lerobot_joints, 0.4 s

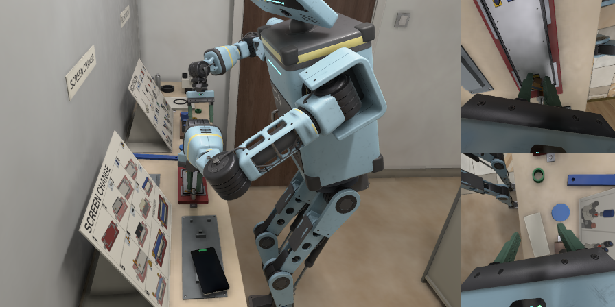R joints 34 82 -36 120 -87 68 -68, 333 -360 884, -3 35 -94, 99 12 1, 76. L joints 73 14 -86 100 -127 95 -34, 380 20 801, 5 8 -100, -89 46 0, 22. Torso joints 469. Base. Camera 437 1093 1518, -14 -87 -48, -99 13 6
{"right_j1.pos": 34.1, "right_j2.pos": 82.5, "right_j3.pos": -35.5, "right_j4.pos": 119.9, "right_j5.pos": -87.4, "right_j6.pos": 67.7, "right_j7.pos": -67.7, "right_grip.pos": 69, "left_j1.pos": 73.4, "left_j2.pos": 14.4, "left_j3.pos": -86.0, "left_j4.pos": 99.6, "left_j5.pos": -127.3, "left_j6.pos": 95.0, "left_j7.pos": -33.7, "left_grip.pos": 20, "t1.pos": 468.9, "forward.pos": 0.0, "left.pos": 0.0, "turn_left.pos": 0.0}

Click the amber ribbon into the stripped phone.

{"right_j1.pos": 34.1, "right_j2.pos": 82.6, "right_j3.pos": -35.4, "right_j4.pos": 120.0, "right_j5.pos": -87.4, "right_j6.pos": 67.7, "right_j7.pos": -67.7, "right_grip.pos": 69, "left_j1.pos": 72.7, "left_j2.pos": 14.3, "left_j3.pos": -85.1, "left_j4.pos": 99.6, "left_j5.pos": -128.0, "left_j6.pos": 95.6, "left_j7.pos": -34.1, "left_grip.pos": 12, "t1.pos": 468.4, "forward.pos": 0.0, "left.pos": -0.1, "turn_left.pos": 0.0}
